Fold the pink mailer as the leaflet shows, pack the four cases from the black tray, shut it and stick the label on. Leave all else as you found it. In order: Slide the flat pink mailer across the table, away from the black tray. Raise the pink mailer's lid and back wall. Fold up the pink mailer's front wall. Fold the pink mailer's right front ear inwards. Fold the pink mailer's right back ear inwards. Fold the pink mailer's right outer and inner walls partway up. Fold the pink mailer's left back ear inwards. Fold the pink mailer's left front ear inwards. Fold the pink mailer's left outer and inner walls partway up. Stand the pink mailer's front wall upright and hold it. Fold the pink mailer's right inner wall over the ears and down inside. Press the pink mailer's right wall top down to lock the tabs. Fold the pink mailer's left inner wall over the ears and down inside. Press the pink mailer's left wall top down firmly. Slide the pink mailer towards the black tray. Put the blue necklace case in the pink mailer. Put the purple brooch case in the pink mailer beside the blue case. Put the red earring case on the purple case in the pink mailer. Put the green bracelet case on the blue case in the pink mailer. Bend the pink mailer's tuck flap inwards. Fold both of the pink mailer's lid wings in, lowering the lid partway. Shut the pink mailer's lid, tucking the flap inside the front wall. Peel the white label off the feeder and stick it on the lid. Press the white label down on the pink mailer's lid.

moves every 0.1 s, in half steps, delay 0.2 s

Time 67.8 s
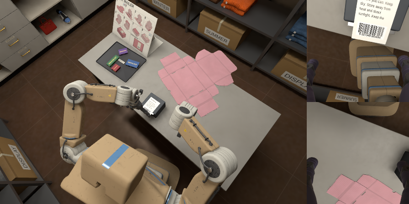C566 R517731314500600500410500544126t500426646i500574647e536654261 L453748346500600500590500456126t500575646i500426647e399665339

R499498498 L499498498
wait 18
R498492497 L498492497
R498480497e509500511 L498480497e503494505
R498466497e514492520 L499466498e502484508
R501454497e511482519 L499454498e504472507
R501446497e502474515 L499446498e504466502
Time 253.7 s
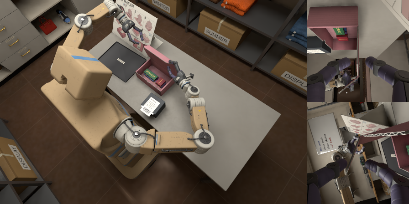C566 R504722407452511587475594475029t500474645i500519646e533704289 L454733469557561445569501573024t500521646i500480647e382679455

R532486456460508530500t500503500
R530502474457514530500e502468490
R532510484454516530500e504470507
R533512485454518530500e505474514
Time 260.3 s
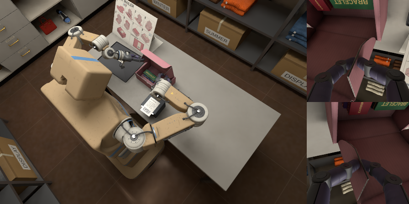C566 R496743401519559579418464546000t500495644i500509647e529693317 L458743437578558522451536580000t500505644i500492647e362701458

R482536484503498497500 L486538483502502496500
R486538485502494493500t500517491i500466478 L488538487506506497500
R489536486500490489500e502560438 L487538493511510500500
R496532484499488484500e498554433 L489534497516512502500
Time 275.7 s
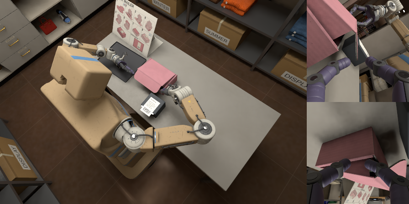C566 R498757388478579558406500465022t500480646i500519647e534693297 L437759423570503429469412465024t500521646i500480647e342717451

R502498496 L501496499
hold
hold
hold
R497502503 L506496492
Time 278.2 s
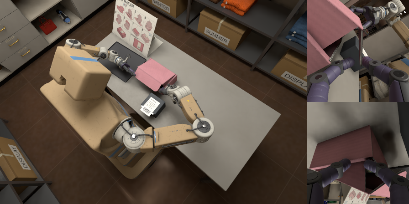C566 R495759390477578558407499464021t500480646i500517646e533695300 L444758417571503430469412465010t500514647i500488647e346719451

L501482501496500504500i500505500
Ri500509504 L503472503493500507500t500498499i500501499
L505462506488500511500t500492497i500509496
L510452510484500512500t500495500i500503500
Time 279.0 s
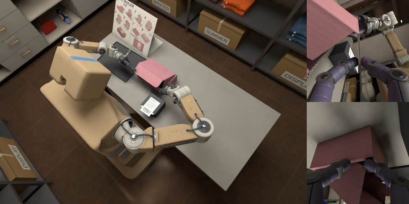C566 R496759390477578558407499464021t500480646i500518646e533695300 L446746420571502429481404478000t500511647i500494647e345715452

L515464519488500508500i500528480
Ri500511504 L510476513493500507500t500479489i500529481
L505486509496500504500
L501492504
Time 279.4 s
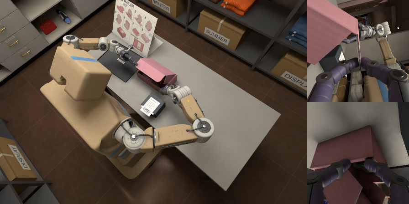C566 R496759390477578558407499464021t500480646i500518647e533695300 L450738424570501429489401487000t500510645i500497645e346713454

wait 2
R497514500i500511503 Lt500489495i500516492
Lt500501500i500501500
R496512498i500511503 L494500500t500502500i500498500
L490500501t500504500i500496500
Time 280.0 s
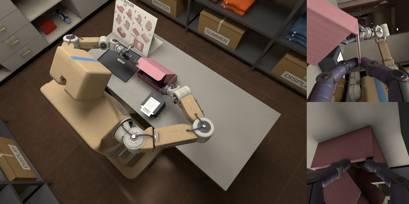C566 R496759390477578558406499465022t500480646i500519647e533695300 L451737425570501429490401489000t500510645i500496645e347712454

Ri500511504 L481502507t500510500i500486500
L474500513499500501500t500524500i500474501
L470494526494496511500t500518500i500477501
L466484534489490521500t500509500
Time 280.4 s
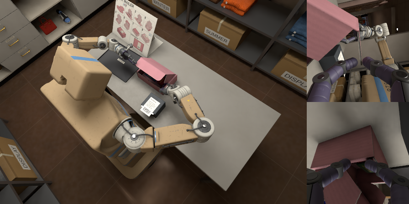C566 R496759390477578558406499465022t500480646i500519646e533695300 L448737426570501429490401489013t500518645i500489646e345712454

L478476521484486532500
L496470504478484540500e472472499
Ri500512504 L504468496476480545500e476468501
L504468496476480545500
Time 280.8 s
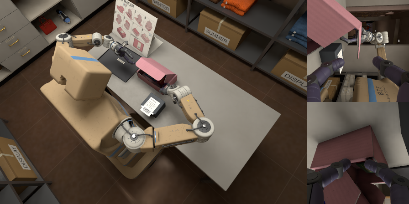C566 R496759390478578558406499465022t500480646i500518646e533695300 L443734431575508435510400499046t500532646i500470646e338708453

L504468496476480545500
L506468497476480545500
L509468495476480545500
Ri500513504 L513472490476480545500
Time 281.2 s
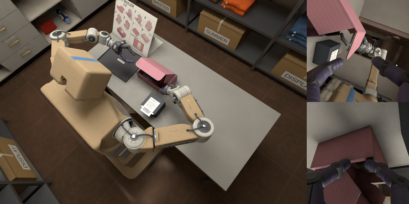C566 R496759390478578558406499465022t500480646i500519646e533695300 L444728431579523444540411520046t500532646i500469646e333702453

L529482478475480546500
L545492466476482545500
L555496459476482545500
L559498458476480545500
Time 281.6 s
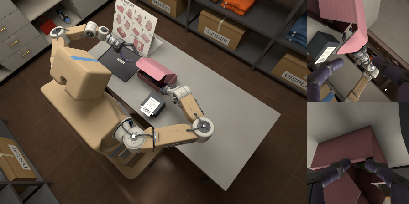C566 R496759390478578558406500465022t500480646i500519646e533695300 L449724428577539449562434543046t500532646i500469646e337697455

Ri500513505 L561500456475478546500
L558500456475480546500e606470504
L556500458476480545500
L558500459478480543500
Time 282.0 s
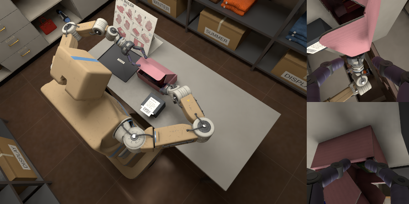C566 R496759390478578558406499465022t500480646i500519646e533695300 L462725419568555451571467562046t500532646i500469646e357694459

Ri500513504 L559506455481484538500
L562514449484486529500
L568526441491492517500
L564532442
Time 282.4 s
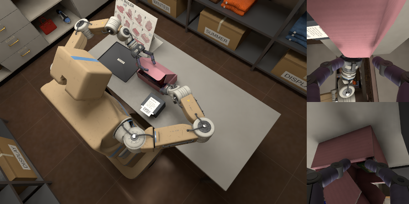C566 R496759390478578558406499465022t500480646i500519647e533695300 L475727410556565449568499574046t500532646i500469646e379688456

L539522463
hold
L497498500
hold
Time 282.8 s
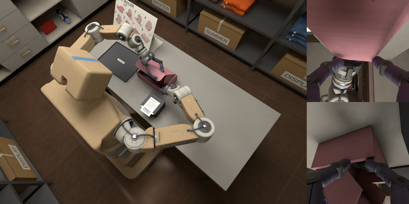C566 R496759390477578558406499465023t500480646i500519647e533695300 L487732400553567449566505575046t500532646i500469646e395689449

Ri500513503
hold
L496498501
hold
L494498500
hold
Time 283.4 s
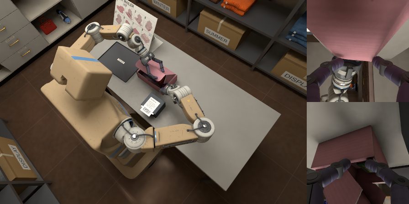C566 R496759390478578558406499465023t500480646i500519647e533695300 L486732400554567449566504575046t500532646i500469646e395690449

hold
Ri500512504
L499502501499500501500
L501510504
L500518503
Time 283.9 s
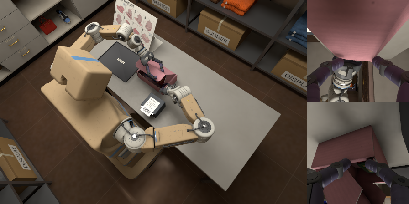C566 R496759390478578558406499465023t500480646i500519646e533695300 L486732400554567449566504575046t500532646i500469646e395690450

L496518498501500499500
L493516496507500493500
L494510497513500488500
L496508498517500484500
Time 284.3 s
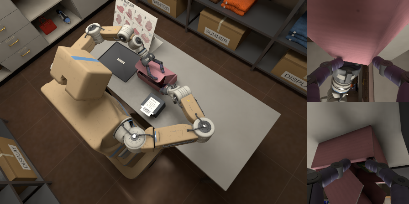C566 R496759390478578558406499465023t500480646i500519646e533695300 L486736401554567448566505575047t500532646i500468646e395692449

L497512500523500481500
L499514501525500479500i500502500
L500514503523500478500
L501514507519500482500
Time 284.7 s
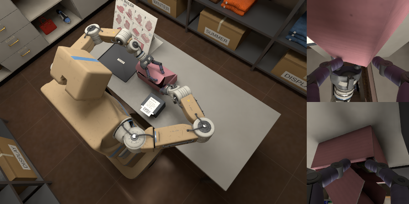C566 R496759390478578558406499465022t500480646i500519646e533695300 L486738400561566457566488574048t500532646i500468646e393694451

L504516510513498488500i500503500
L508516512509498492500i500504500
L510514513504500496500
L508516512503500497500i500505500
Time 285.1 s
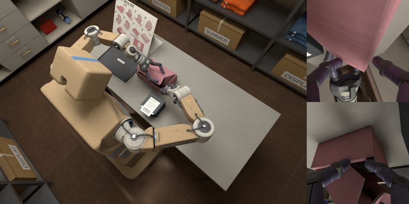C566 R496759390478578558406499465022t500480646i500519646e533695300 L487742402569564466563469571048t500532646i500467647e390698452

L505518509
L503520503504502493500i500507499
L499520499509502489500
L496514496509502489500i500509498
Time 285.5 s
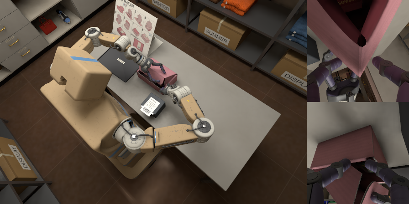C566 R496759390478578558406500465022t500480646i500519647e533695300 L489745404571564469562466571050t500532646i500466647e390700451

Le491508503
Li500509498
Ri500511503 L501498501497500497500
Li500510498
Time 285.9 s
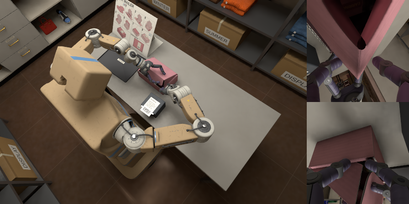C566 R496759390478578559406499465023t500480646i500520647e533695300 L488748403573562472561459568049t500532646i500467647e389702451

L501500501500504494500
L501504501503508492500
L501510501506508489500i500511498
L499514499506506489500
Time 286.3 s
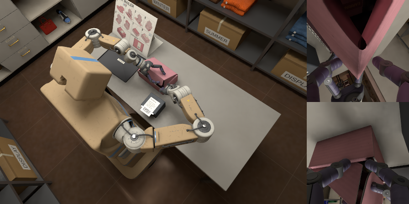C566 R496759390478578559406499465023t500480646i500519647e533695300 L488748403573562472561458567048t500532646i500467647e389702451

L496516496505504490500
L496514496500502494500i500510499
L496512496494500500500
L495510494489500505500i500508499
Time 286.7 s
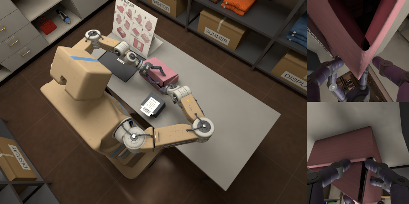C566 R496759390478578559406499465023t500480646i500519647e533695300 L488751403575560473561451562046t500532646i500470646e388705451

R497504494 L492510491486502508500
R499492493 L488510487486502508500
R513470479499502499500i500510503 L486512485483502511500i500506499
R538444459499508499500 L486512485478502518500t500498500
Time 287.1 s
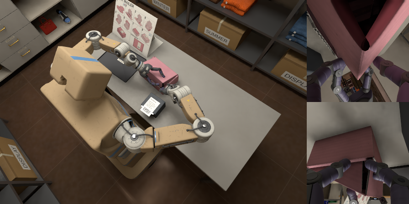C566 R496759390478578558406499465023t500480646i500520647e533695300 L486754401573561470563457565046t500533646i500471647e388706451

R545442455503518509500i500494498 L489514488478500521500t500497500i500501499
R530464474509530530500i500491497 L492516491481500518500i500495500
R519482491513538543500i500491497 L495518494487500512500t500496500i500493501
R513492499513540546500 L496516496493502507500
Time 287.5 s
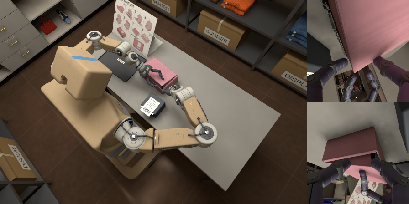C566 R503750384480578560404498472032t500480646i500529650e534690291 L484757399566564461567473570041t500534646i500476646e389707450

R510494502514542547500i500497499 L494514497496502504500t500496500i500496501
R508494500514542547500e490524454 L494512497t500496500
R508492500514542547500 L496506498
R507492502516542549500 L497498500
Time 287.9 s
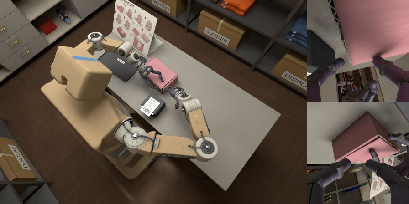C566 R506748383476564573406466499023t500480646i500520647e533696278 L484761398562566457568482571046t500533646i500470647e389708450

R508494503516542549500 L493476507
R508494503516542546500 L481444521
R506492503516542546500 L473434542500498506500t500501500
R506492503514542547500 L471448563502498514500t500502500
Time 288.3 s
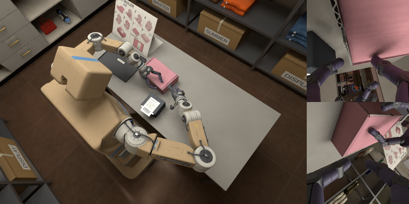C566 R509747384481548586427435521022t500480646i500519646e530701269 L483760399561566456569483571043t500529646i500469647e389707450

R506494503514542547500 L472460576505500520500
R506494503514542547500 L472466581505500523500t500502500e497438506
R506492503516542546500 L471468583504498521500e497438503
R507492504516544546500 L471468583505498520500
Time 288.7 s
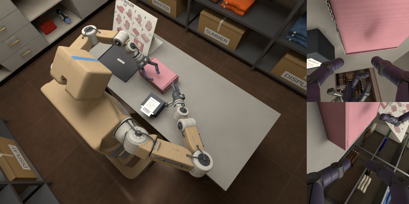C566 R511745385496534594463412530022t500480646i500519646e528707266 L478749411556572458569487571045t500530646i500469647e385697454

R504494502512534536500 L474470580505498520500
R500496500505516517500 L472470581505498523500
L478476562505500517500
L488488528503500509500
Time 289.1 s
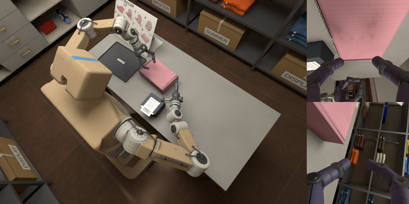C566 R513744386514526595502404526022t500480646i500519646e526714267 L472743429545581461569496572046t500532646i500469647e385684454

hold
L497498500
R499498499500500500500
hold
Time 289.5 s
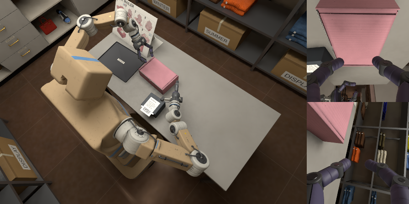C566 R513744386515526595504403526022t500480646i500519646e526715267 L469740438538585463569500572046t500532646i500469647e388679452

R497496500
R497496500
L497498497
R496496501e505496509
L497498497
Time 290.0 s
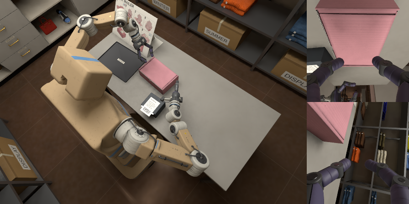C566 R513744386515526595504403526022t500480646i500519646e526715267 L469740438538585463569500572046t500532646i500469647e388679452

hold
hold
hold
B498504494
B495510484
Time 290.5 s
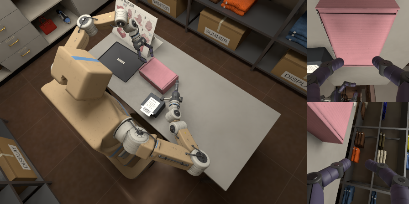C566 R513744386515526595504403526022t500480646i500519646e527714268 L469740437538585463569500572046t500532646i500469647e388679452

B491518473
B488525462
B486531451
B483537441
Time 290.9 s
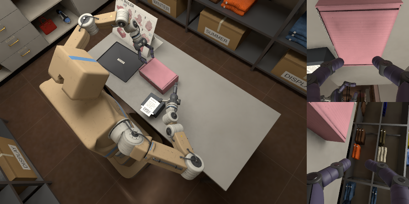C566 R511744381520526594506403526022t500480646i500519646e519714264 L469741435536585461573500568046t500532646i500469647e389679454

B481541435
B480545429
L496498499 B479548425
B478550421
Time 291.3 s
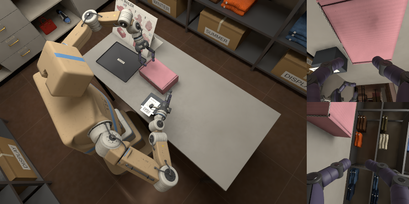C566 R501744368537526589510403524022t500480646i500519646e490714252 L470740429528585455584500554046t500532646i500469647e394679461

B478551421
B478550423
B479549424
B480545429
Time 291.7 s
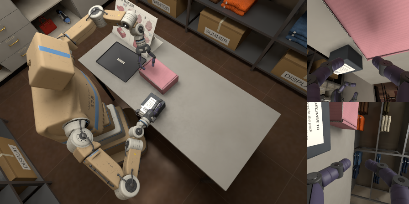C566 R485744354557526578516403521022t500480646i500519646e448714244 L468741420517585450595500532046t500532646i500469647e402679469

B482541436
B483536443
B486529453
B489523463
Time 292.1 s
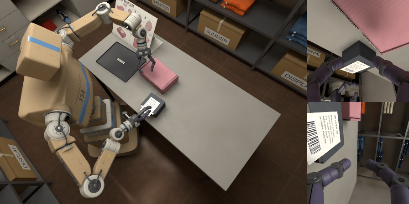C566 R468744345572526565520403517022t500480646i500519646e408714245 L466741413506585447599500512046t500532646i500469647e412679475

B492517473
B495509485
hold
hold
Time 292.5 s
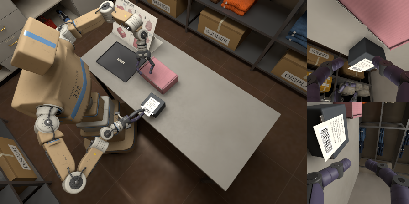C566 R459744342578526557521404515022t500480646i500519646e387714249 L464741410501585447600500502046t500532646i500469647e417679477

hold
R496496502
hold
hold
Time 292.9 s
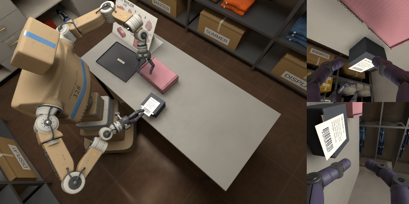C566 R459744342578526557521403515022t500480646i500519646e385714249 L464741409501585447600500502046t500532646i500469647e417679477

hold
R492508496504492496500t500499500i500501500
R486520490506484492500
R482524486508482492500
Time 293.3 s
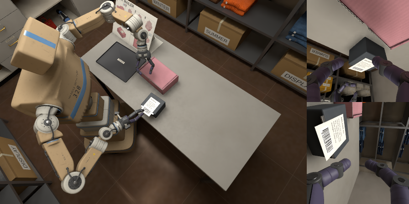C566 R459744342578526558521403515022t500480646i500519646e385714249 L464741409501585447600500502046t500532646i500469647e417679477

R482522488508482490500
R482524488508480490500
R484526490506480492500
R486528494506482492500
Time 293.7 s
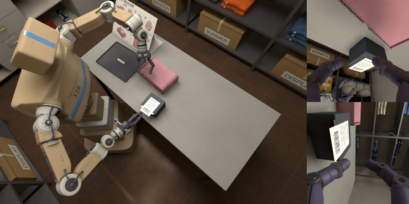C566 R455749339571517569513401511024t500479646i500520646e380714247 L464741409501585447600500502046t500532646i500469647e417679477

R490534500506486492500
R498542512504492496500
R503544522
R501528518
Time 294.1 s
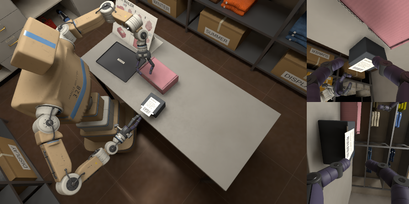C566 R453756338563510577506401508024t500479646i500520646e379716247 L464741409501585447600500502046t500532646i500469647e417679477

hold
hold
hold
hold
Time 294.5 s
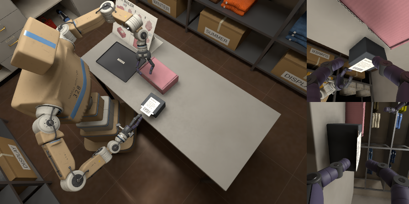C566 R454762341562510578507401508024t500479646i500520646e381722251 L464741409501585447600500502046t500532646i500469647e417679477

hold
R498498500
R498498498
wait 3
R512498516
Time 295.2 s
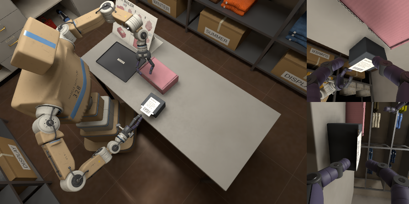C566 R454762340562510577507401508024t500479646i500520646e381721250 L464741409501585447600500502046t500532646i500469647e417679477

R523500531
R527502535
R523502533
R515500524
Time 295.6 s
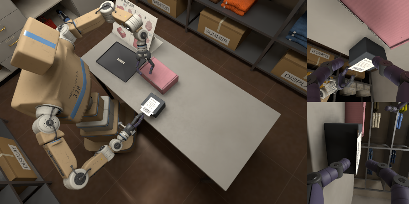C566 R457762344562510578507401508024t500479646i500520646e383723253 L464741409501585447600500502046t500532646i500469647e417679477

R508498514
R502498506
hold
hold
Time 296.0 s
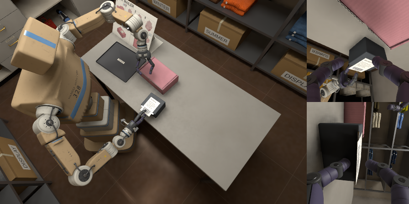C566 R461763349562510578507401508024t500479646i500520646e387726256 L464741409501585447600500502046t500532646i500469647e417679477

Rt500505500i500495500
hold
Rt500505500
Rt500505500i500495500
Rt500505500i500495500
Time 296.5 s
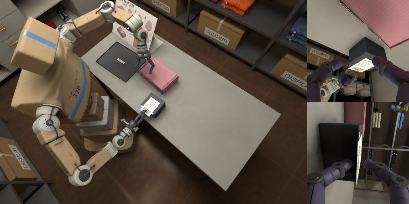C566 R461763349562510577507401508016t500483646i500516647e387726256 L464741409501585447600500502046t500532646i500469647e417679477

Rt500505500i500495500
Rt500505500i500495500
Rt500505500i500495500
Rt500505500i500495500
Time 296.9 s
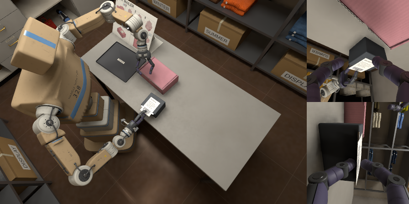C566 R461763349562510577507401508006t500489646i500511647e387726256 L464741409501585447600500502046t500532646i500469647e417679477

Rt500504500i500495500
R498496502t500504498i500493497
R498490500t500512493i500482490
R496484498t500519488i500472482
